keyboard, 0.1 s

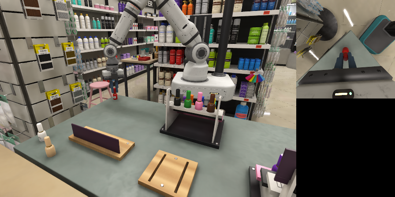R -199 312 894, 0 100 0, 91 0 41, 14. Base. Camera 366, -1 38 93, 100 1 0

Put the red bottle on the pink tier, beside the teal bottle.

> d5 r9 s3 x14
